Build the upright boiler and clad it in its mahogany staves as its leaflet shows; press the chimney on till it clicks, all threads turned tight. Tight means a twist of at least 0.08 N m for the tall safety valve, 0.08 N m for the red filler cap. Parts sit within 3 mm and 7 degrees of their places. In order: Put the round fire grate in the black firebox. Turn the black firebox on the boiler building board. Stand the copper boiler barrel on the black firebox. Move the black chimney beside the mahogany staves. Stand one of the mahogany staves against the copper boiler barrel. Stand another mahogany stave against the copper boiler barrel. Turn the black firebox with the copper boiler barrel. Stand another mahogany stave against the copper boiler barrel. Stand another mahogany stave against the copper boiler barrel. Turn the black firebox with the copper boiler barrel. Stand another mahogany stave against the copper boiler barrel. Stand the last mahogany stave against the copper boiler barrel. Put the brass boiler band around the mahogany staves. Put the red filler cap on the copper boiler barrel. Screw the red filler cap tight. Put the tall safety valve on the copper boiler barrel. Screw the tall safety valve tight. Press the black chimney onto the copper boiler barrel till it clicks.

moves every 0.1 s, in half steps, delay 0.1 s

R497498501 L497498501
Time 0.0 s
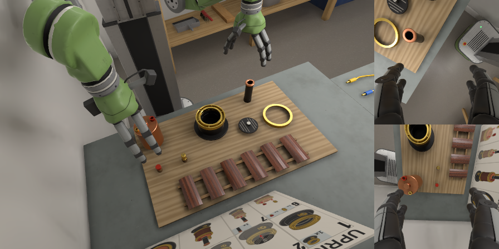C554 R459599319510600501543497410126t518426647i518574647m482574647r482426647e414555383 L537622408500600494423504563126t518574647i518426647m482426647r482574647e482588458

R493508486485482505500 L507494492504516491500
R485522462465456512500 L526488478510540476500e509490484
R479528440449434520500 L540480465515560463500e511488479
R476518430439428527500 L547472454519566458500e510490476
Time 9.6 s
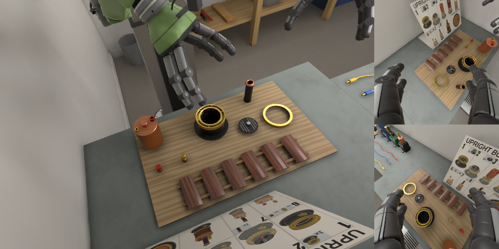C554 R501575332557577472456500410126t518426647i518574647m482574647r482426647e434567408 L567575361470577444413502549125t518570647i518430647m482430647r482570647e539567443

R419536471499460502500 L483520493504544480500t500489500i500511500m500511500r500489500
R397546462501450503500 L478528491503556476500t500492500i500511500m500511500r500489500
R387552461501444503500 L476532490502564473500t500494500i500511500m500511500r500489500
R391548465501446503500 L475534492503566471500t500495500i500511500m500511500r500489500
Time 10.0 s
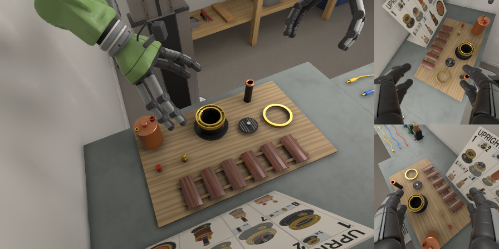C554 R485583326562578489482500402126t518426647i518574647m482574647r482426647e429567403 L564580360465583456433511574101t518559647i518442647m482443647r482558647e540565439

R404542470501454503500 L474534494504568469500t500495500i500511500m500511500r500489500
R433528479501468503500 L474532494504568469500t500493500i500511500m500511500r500489500
R457516489499480502500 L474534494504570469500t500492500i500511500m500511500r500489500
R479506498499490502500 L476534495504570469500t500491500i500512500m500512500r500488500
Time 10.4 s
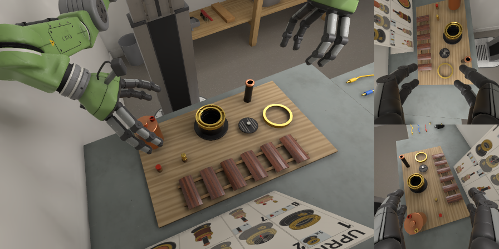C554 R467591321562578508512500401126t518426647i518574647m482574647r482426647e424563391 L559588358467591475480519596080t518551647i518456647m482456647r482544647e539563433

L474534494503568471500t500491500i500512500m500512500r500488500
L474534494503568471500t500491500i500512500m500512500r500488500
L474536494504568469500t500492500i500512500m500512500r500488500
L474538496501570470500t500489500i500512500m500512500r500488500
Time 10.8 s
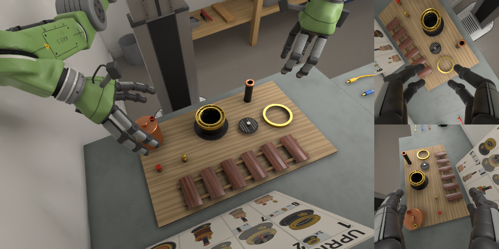C554 R466591321561578509515500401126t518426647i518574647m482574647r482426647e423562390 L554595357478597492532515594055t518540647i518469647m482470647r482531647e535562427

L472536495500570472500t500488500i500506500m500506500r500494500
L472538495495568476500t500487500i500505500m500505500r500495500
L472538495490568481500t500494499i500502499m500502499r500498499
L473540498486570488500t500493498i500514496m500514496r500486496
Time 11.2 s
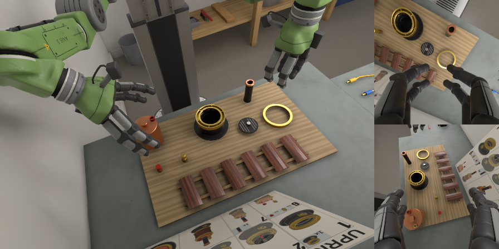C554 R466591320561578509515500401126t518426647i518574647m482574647r482426647e423562390 L549604356494600496574507567032t518526647i518478647m482478647r482522647e529568425

R501498503 L473542498481570493500t500497500i500501500m500501500r500499500
L476544497477570499500t500496499i500504499m500504499r500496499
L476544497476572501500t500489497i500512496m500511496r500488496
L476542497475572503500t500498501i500497501m500496501r500503501
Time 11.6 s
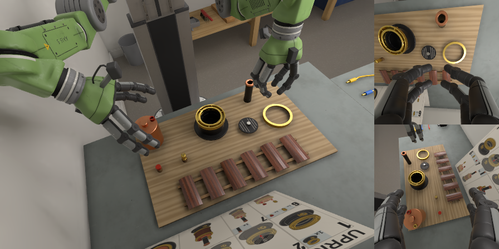C554 R466591320561578509515500401126t518426647i518574647m482574647r482426647e423562390 L543612354494599485597509522021t518521646i518484645m482484645r482516645e526583429

L474544496477572504500i500494502r500506502
L474544496475572503500
L474544496475572503500t500502500
L476544497475572503500
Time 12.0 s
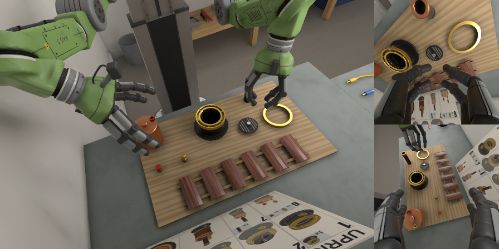C554 R466591320561579509515500401126t518426647i518574647m482574647r482426647e423562390 L537623352480595474593510463023t518520647i518481647m482480647r482519647e525594435

L476542495477570504500
L478538495477564504500
L482534497481554503500
L488524497486538503500
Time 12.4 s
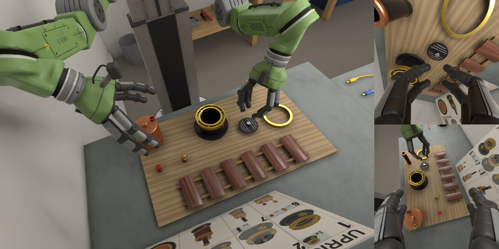C554 R466591320561579509515500401126t518426647i518574647m482574647r482426647e423562390 L532631351465590473566503425024t518520646i518481647m482480647r482519647e526596437

L492514499491524501500
L495504502494512500500
L497500503
hold
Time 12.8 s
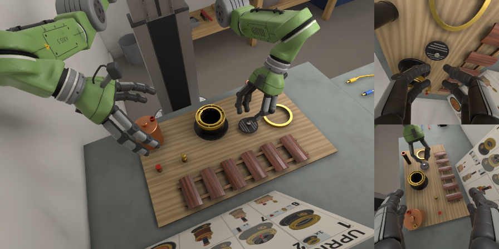C554 R466591320561579509515500401126t518426647i518574647m482574647r482426647e423562390 L531633350462588473558500418024t518520646i518481647m482480647r482519647e526596437

hold
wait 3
R501498503 L503498503
Le502468501
Le502468501
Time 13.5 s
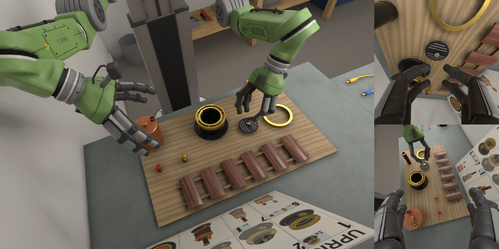C554 R466591320561578509515500401126t518426647i518574647m482574647r482426647e423562390 L531633350462588473558500418024t518520646i518481647m482480647r482519647e526596437

Le500468500
Le500468500
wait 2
L500508500
L498520499
L494538498
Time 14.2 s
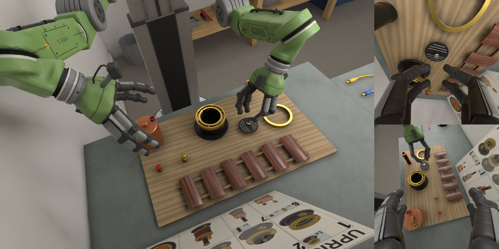C554 R466591320561579509515500401126t518426647i518574647m482574647r482426647e423562390 L531635350462588473558500418024t518520646i518481647m482480647r482519647e526596437

L493546497500500500500
L493544497
L494532498
L497520501
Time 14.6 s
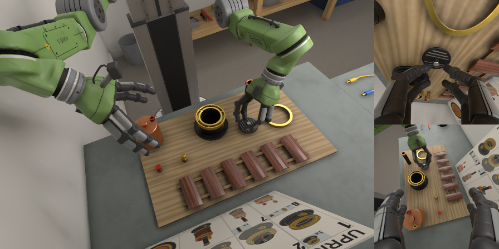C554 R466591320561579509515500401126t518426647i518574647m482574647r482426647e423562390 L529644349461588473558501418024t518520646i518481647m482480647r482519647e525597437

R500498504 L499510502
hold
hold
hold
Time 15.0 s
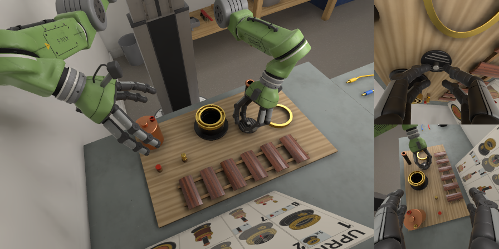C554 R466591321561579509515500401126t518426647i518574647m482574647r482426647e423562390 L529645349462588473558500418024t518520646i518481646m482480647r482519647e525597438

Li500499500
Lt500498500i500502500m500503500r500497500
Lt500496500i500504500m500505500r500495500
L499502504r500495500
Lt500496500i500504500m500505500r500495500
Lt500496500i500504500m500505500r500495500
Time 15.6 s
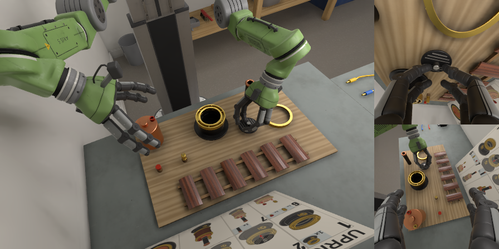C554 R466591321561578509515500401126t518426647i518574647m482574647r482426647e423562390 L529645349462588473558500418018t518517646i518483646m482484647r482516647e525597438

Lt500496500i500504500m500505500r500495500
Lt500496500i500504500m500505500r500495500
Lt500496500i500504500m500505500r500495500
Lt500501500i500499500m500505500r500495500
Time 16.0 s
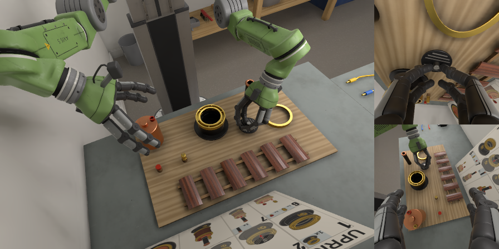C554 R466591321561578509515500401126t518426647i518574647m482574647r482426647e423562390 L529645349462588473558500418011t518512647i518486646m482490647r482510647e525597438

Lt500501500i500499500m500505500r500495500
Lt500489496i500515494m500514493r500486493
Lt500478489i500530484m500528481r500472481
Lt500471483i500540474m500538471r500462470
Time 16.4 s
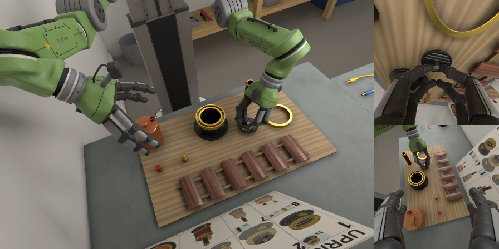C554 R466591321561579509515500401126t518426647i518574647m482574647r482426647e423562390 L529645349462588473558500418010t518512646i518486646m482494647r482506647e525597438

Lm500536472r500464472
Li500539474m500536473
Lr500464473
Li500539475
L501500503
L501496503
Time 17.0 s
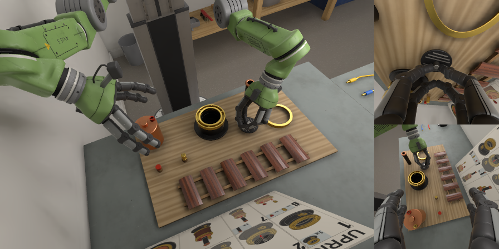C554 R466591321561578509515500401126t518426647i518574647m482574647r482426647e423562390 L529645349462588473558500418005t518510646i518488645m482495645r482504645e525597438

L501488503
L499468502
L497448501
L486434503499500502500i500531478
